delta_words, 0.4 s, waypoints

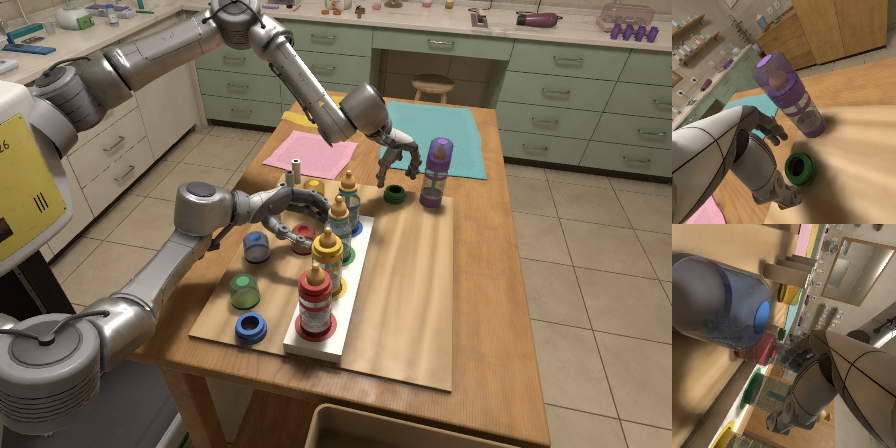R -28 551 637, 88 40 -26, 29 0 96, 78, tips 11 4 133, 25 98 136, 6 98 135, -11 99 132. L 163 569 860, -1 100 0, -83 -1 -56, 75, tips 11 -5 134, 25 -96 136, 7 -96 135, -11 -43 71. Base. Camera 1499, 1 64 77, 100 -2 0

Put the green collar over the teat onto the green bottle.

R right 24 down 11 near 7 close 11t501506500i500496500m500495500r500496500 L right 1 down 25 cw 1 close 10t501495500i500504500m500505500r500500500 B500500500
